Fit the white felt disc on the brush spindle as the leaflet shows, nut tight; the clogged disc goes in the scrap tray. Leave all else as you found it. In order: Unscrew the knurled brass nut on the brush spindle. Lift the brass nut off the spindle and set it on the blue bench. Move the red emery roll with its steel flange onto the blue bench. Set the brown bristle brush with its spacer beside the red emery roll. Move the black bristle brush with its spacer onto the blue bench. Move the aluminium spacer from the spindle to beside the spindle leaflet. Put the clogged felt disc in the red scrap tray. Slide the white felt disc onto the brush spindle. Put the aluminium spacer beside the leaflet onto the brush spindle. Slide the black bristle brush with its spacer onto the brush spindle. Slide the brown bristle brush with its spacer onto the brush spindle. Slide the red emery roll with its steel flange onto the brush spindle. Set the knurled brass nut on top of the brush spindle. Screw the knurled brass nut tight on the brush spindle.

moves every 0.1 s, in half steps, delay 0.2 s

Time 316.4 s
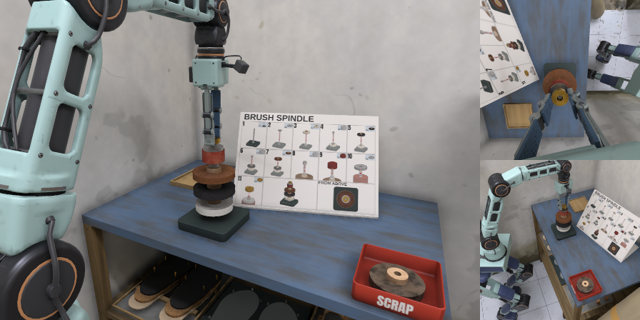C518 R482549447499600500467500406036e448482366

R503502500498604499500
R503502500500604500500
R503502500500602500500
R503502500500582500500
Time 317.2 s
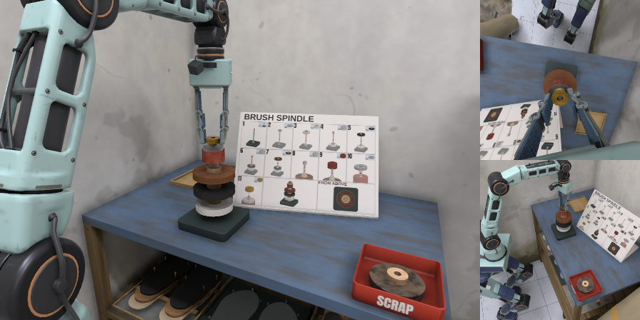C518 R483549447500600500400500510036e445482368

R503500500499478502513
R503500500499452502500
R501500498500426500500
R498500499501406498500
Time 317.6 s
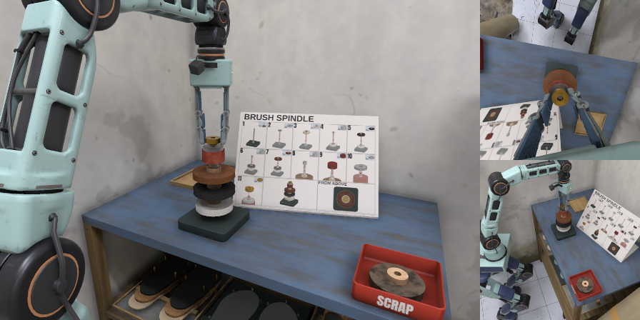C518 R483549447499600500400499500043e445482368

R500500500500398500500
R499500502500396500500
R499500502500396500500
R500498500500396500500
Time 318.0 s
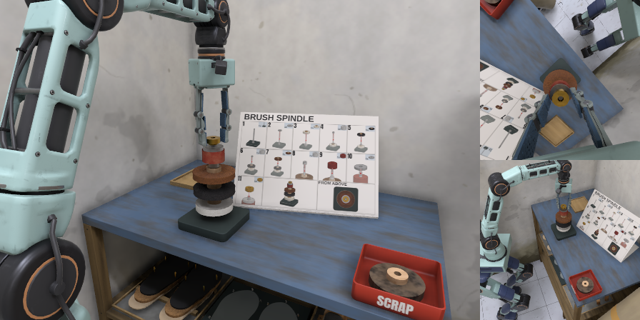C518 R483549447499600500423499436049e447482367

R500500500500398500500
R500500500500398500500
R500500500500396500500
R503500500500396500500
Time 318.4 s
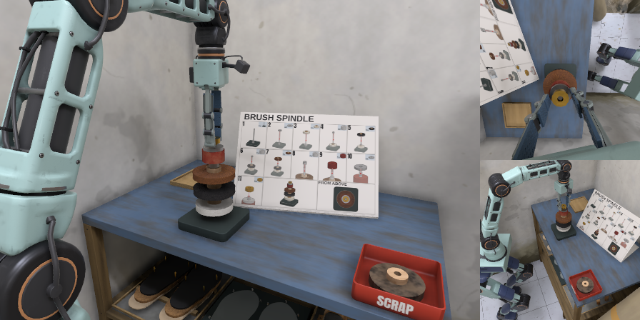C518 R483549447500600500490500401049e448482366

R500500500500398500500
R499500502500398500500
R500500500500396500500
R500500500500396500500
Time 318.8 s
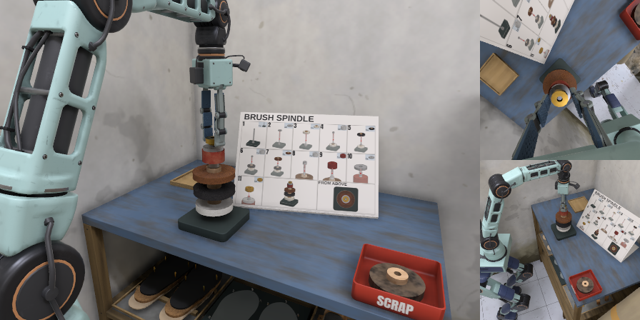C518 R483549447500600500562500422049e450482365

R500500500500398500500
R500500500500398500500
R500500500498398499500
R500500500498398499500
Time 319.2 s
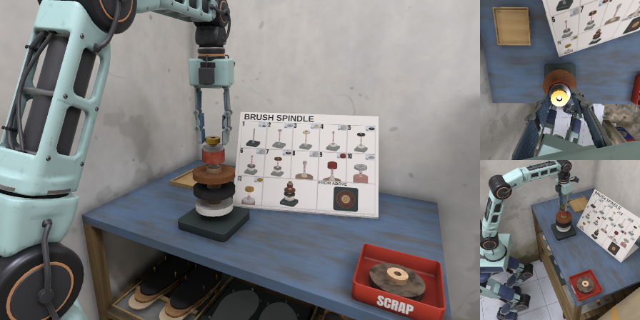C518 R483549447499600500599501488049e452482365

R500500500500396500500
R501500498500396500500
R500500500500396500500
R499502502500398500500
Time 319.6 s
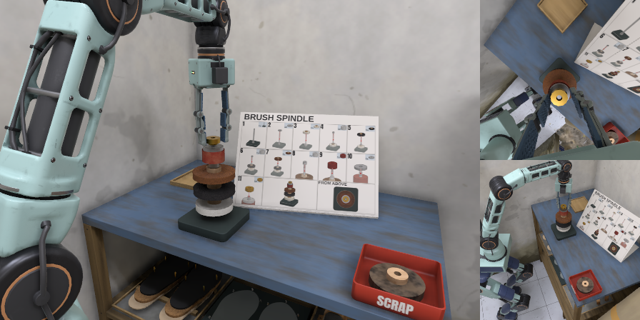C518 R483549447500600500579500561049e454483364

R500500500500398500500
R501500498500396500500
R500500500500396500500
R500500500500396500500
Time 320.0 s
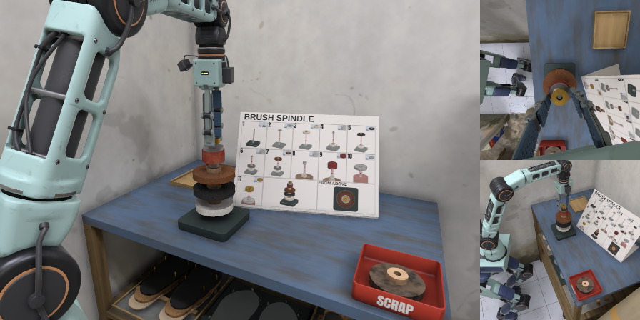C518 R483549447500600500514500599049e456483363

R500500500500398500500
R500500500500400500500
R500500500500420500500
R500500500500444500482
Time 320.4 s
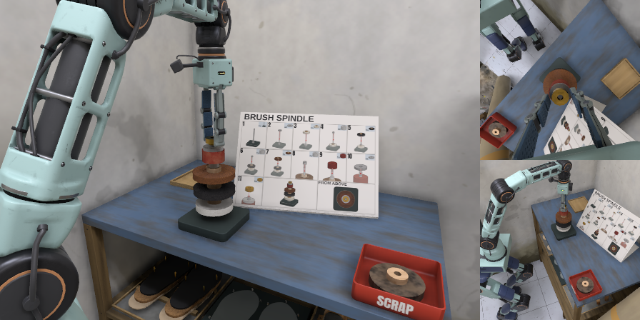C518 R483549447499600500441500581049e459483363

R500500500500490500500
R500500500500534500500
R501500498500570500500
R501500498500594500500
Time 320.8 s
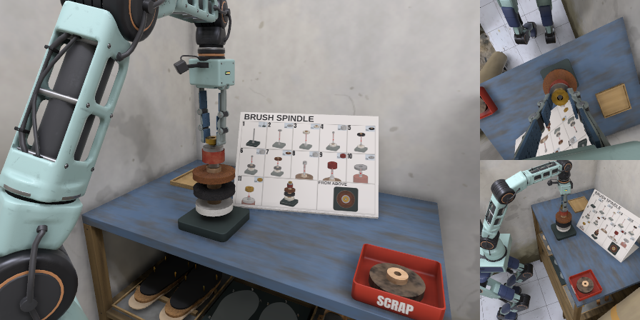C518 R483549447499600500422500563036e460484362

R501500498500604500500
R501500498500604500494
R501500498500604500500
R503500500500604500500
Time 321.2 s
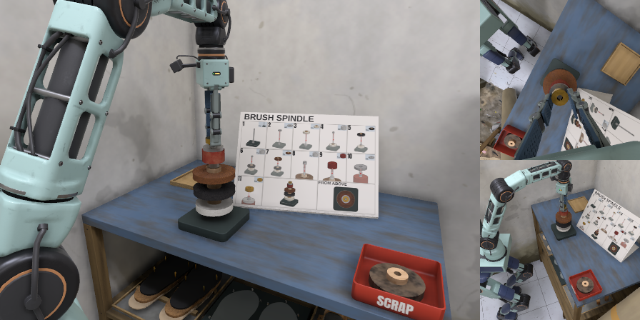C518 R483549447499600500479500598036e458483363

R502500501500602500500
R502500501500604500500
R502500501500604500500
R502500501500604500500
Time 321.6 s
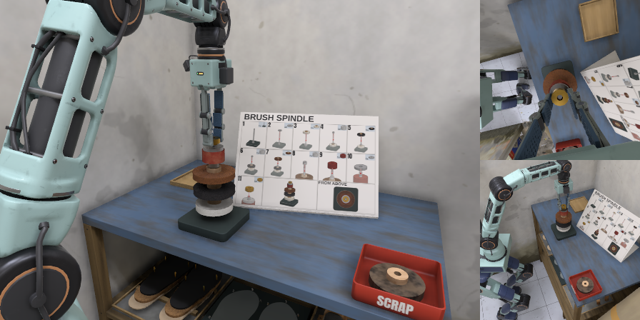C518 R483549447500600500554500584036e455483363

R502500501500604500500
R502500501500604500500
R503500503500604500500
R503500503500602500500
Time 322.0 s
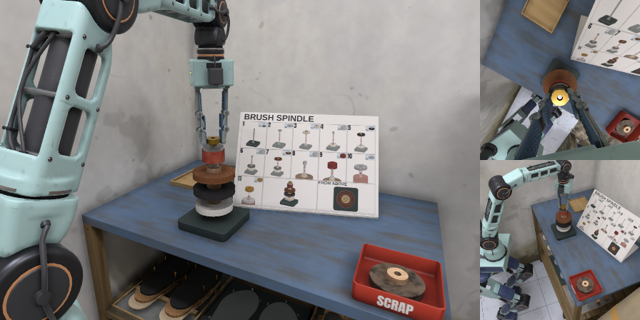C518 R483549447500600500598500522036e453482364

R503500503500602500500
R504500501500606500500
R504500501500604500500
R504500501500604500500
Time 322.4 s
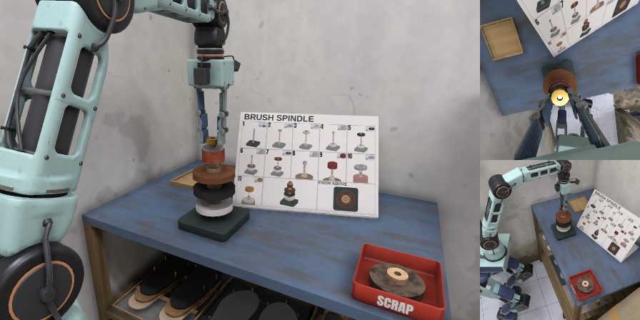C518 R482549447500600499585500447036e451482365

R504500501501604498500
R504500501501604498500
R504500501501604498500
R506500500501602498500
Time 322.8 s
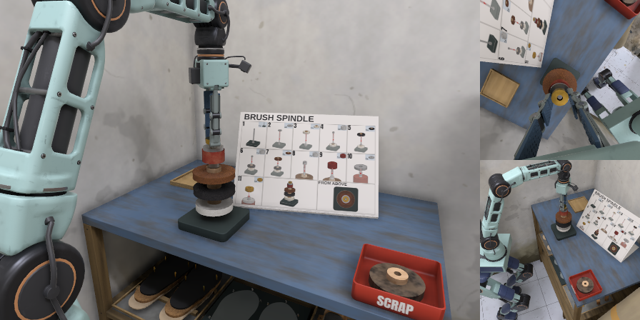C518 R482549447499600500523500403036e449482366

R506500500500604500500
R506500500498604499500
R504500498500604497500
R504500498498604499500
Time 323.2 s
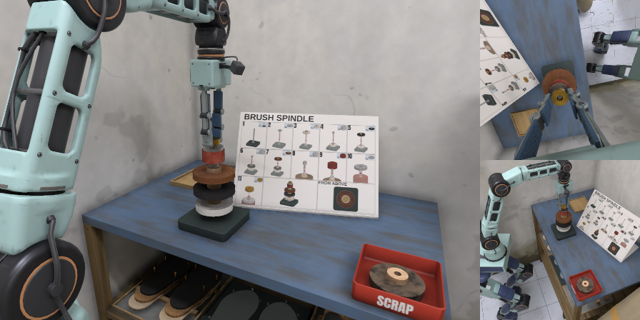C518 R482549447499600500449499414036e448482367

R504500498498604499500
R504500498498602499500
R504500498498582499500
R504500498498560499500
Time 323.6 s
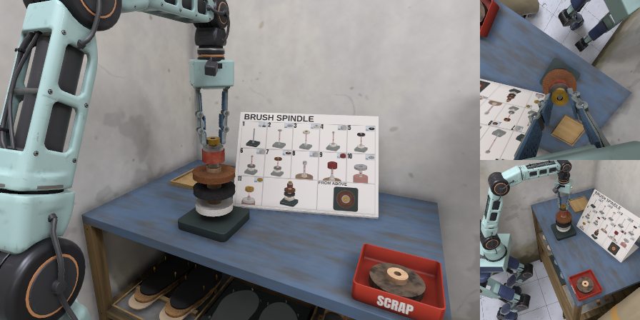C518 R483549447499600500403499474036e446482368

R503500497500532500500
hold
hold
R500500500500500500500
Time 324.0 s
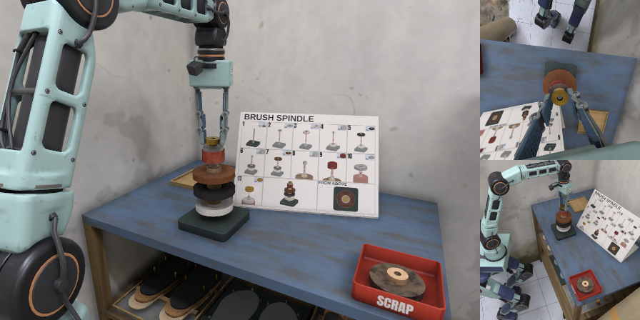C518 R483550447499600500401499512036e445482368

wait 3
R501500498498476499513
R503500497498452499500
R501498498500426500500
R500500500500408500500
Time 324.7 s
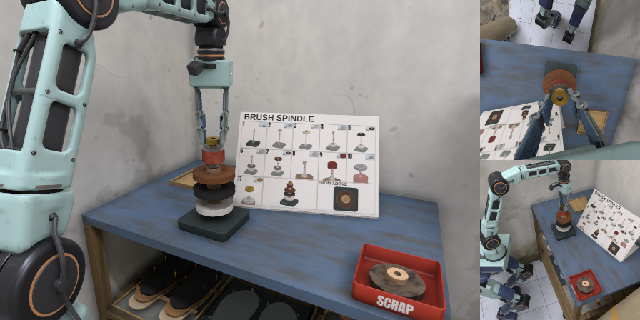C518 R483550447500600500400500506038e445482368

R500500500500398500500
R500500500500398500500
R500500500500398500500
R500500500500396500500
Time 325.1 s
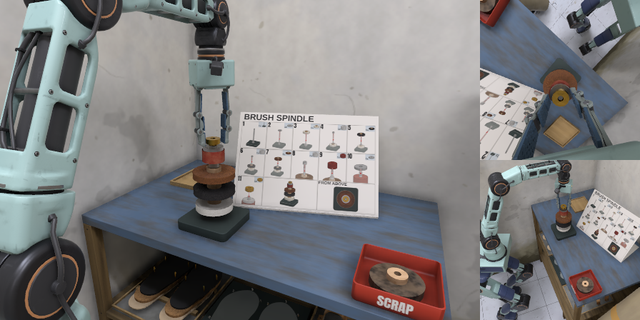C518 R483550447500600500417500444049e446482367

R500500500500394500500
R500500500500396500500
R500500500500398500500
R500500500499398502500
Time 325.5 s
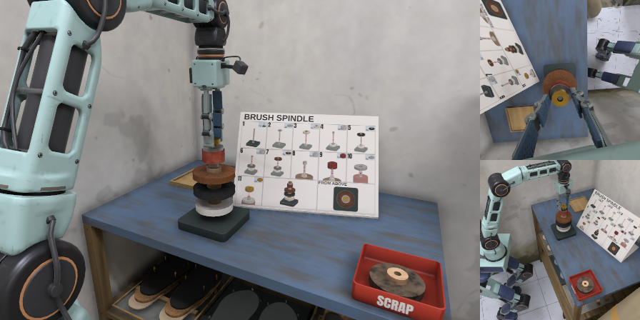C518 R483549447500600500480500402049e448482366

R500500500499396502500
R502500501500396500500
R500500500501398498500
R500500500500398500500
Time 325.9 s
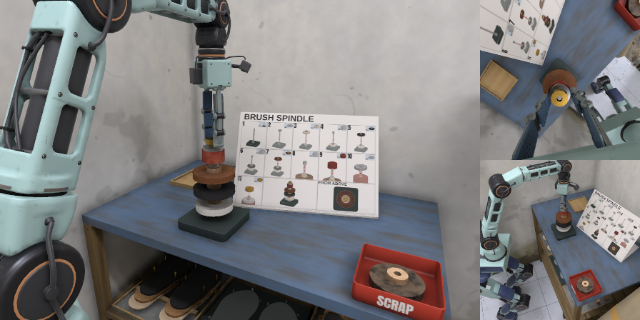C518 R483549447499600500554500416049e450482366

R500500500500396500500
R500500500500396500500
R500500500500398500500
R500500500500398500500
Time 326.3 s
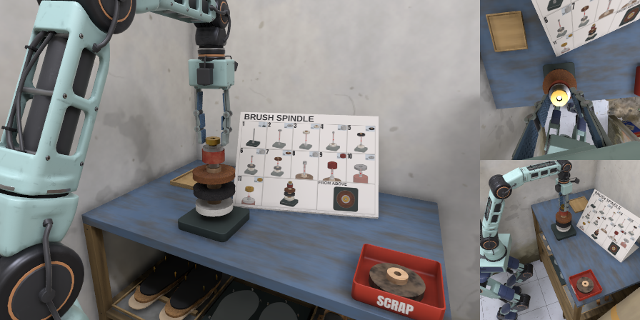C518 R483549447499600500598501478049e452482365

R500500500500396500500
R500500500500396500500
R500500500500396500500
R500500500500396500500
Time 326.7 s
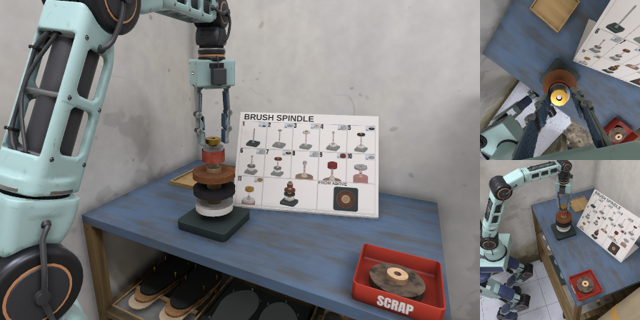C518 R483549447499600500585501552049e454482364

R500500500500396500500
R502500501500396500500
R500500500500396500500
R500500500500396500500
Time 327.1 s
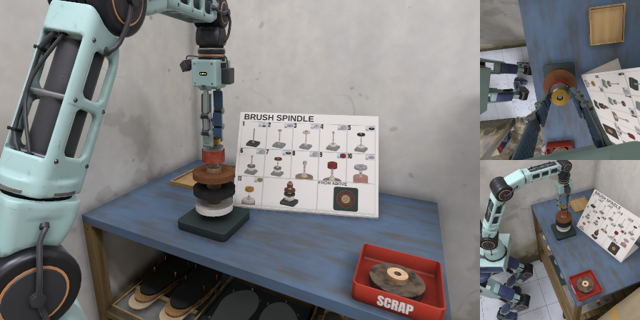C518 R483549447499600500524500597049e456483364

R500500500500396500500
R500500500500400500500
R500500500500420500500
R500500500500444500482
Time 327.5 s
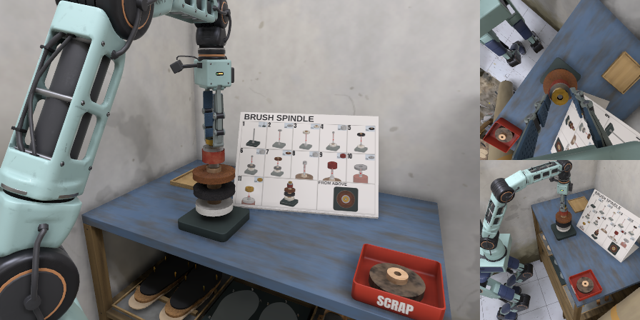C518 R483549447499600500448500585049e459483363

R500500500500490500500
R500500500500534500500
R500500500500570500500
R501500498500594500500
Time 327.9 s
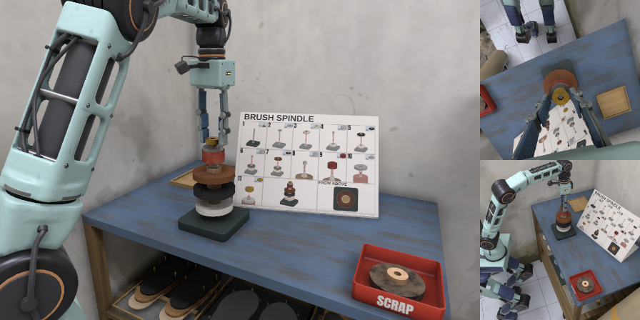C518 R483549447500600499420500559042e460484363

R501500498501604498500
R501500498500606500493
R501500498500606500504
R503500500500604500500
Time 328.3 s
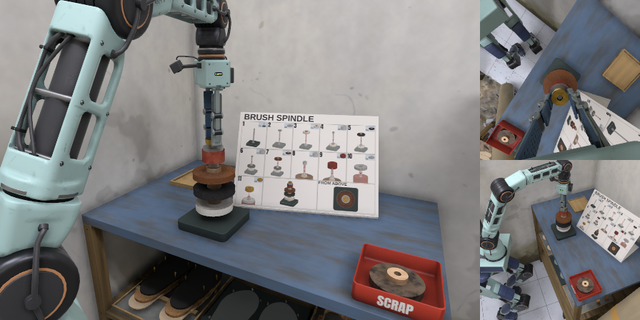C518 R483549447499600500470500595036e458483363

R502500501500604500500
R502500501500604500500
R502500501498602499500
R502500501498602499500
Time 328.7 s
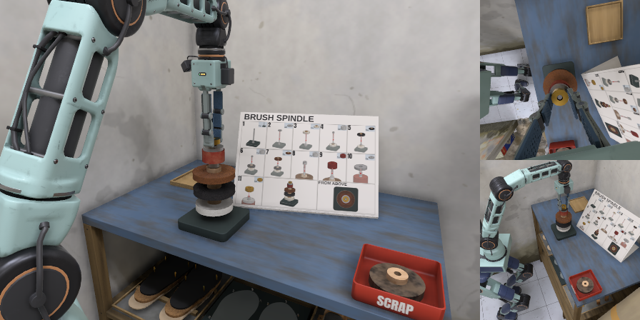C518 R483550447499600500546501589036e455483364

R502500501500604500500
R502500501501606498500
R502500501501604498500
R503500503500604500500
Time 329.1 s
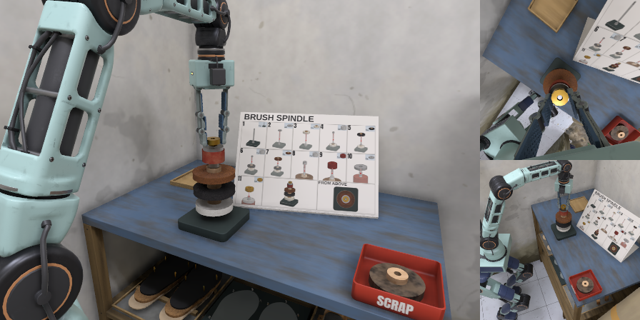C518 R483550447499600499595501532036e453483365

R503500503500604500500
R504500501501602498500
R504500501500604497500
R504500501498604499500
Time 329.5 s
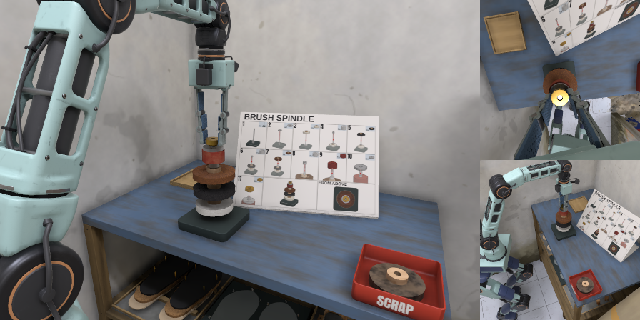C518 R482550447499600499590501456036e451482365

R504500501498604499500
R504500501500604497500
R504500501500604497500
R504500501498602499500
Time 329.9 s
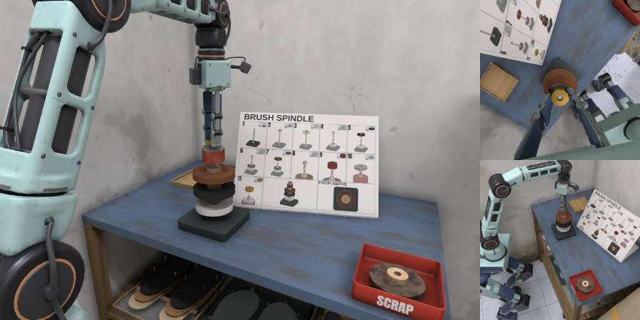C518 R482550447498600500533500406036e449482366

R506500500498604499500
R504500498498606499500
R504500498498604499500
R504500498500602500500
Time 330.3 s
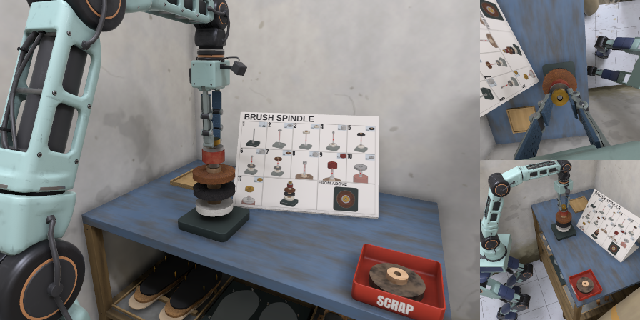C518 R482550447499600500457500410036e447482367

R504500498500602500500
R504500498498600499500
R504500498498584499500
R504500498500560500500
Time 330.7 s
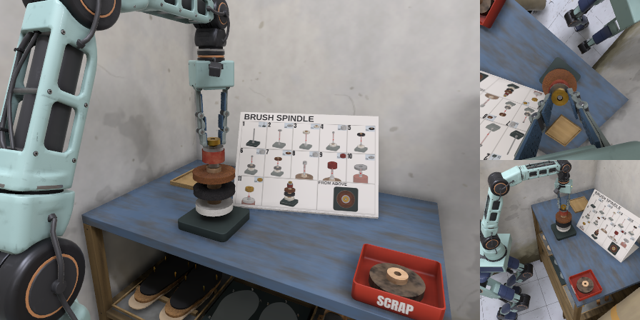C518 R483550447499600501406499465036e445482367

R503500497500532500500
hold
hold
R501500498498478499512
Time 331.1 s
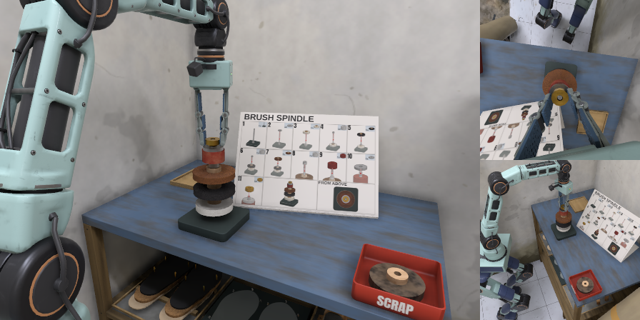C518 R483550447499600500401499511036e444482368

R501500498498452499500
R504500498500426500500
R500500500499408502500
R500500500500398500500
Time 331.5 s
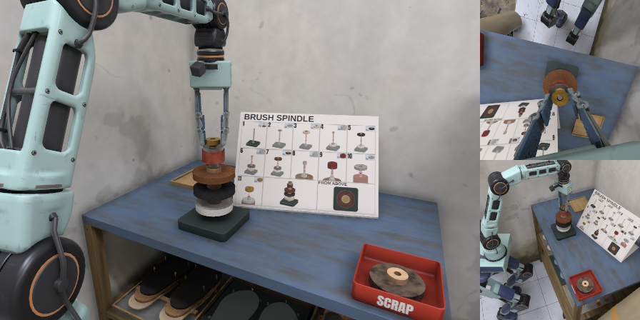C518 R483550447500600500400500495042e445482368

R499500502500396500500
R498498499500398500500
R500500500500398500500
R500500500500396500500
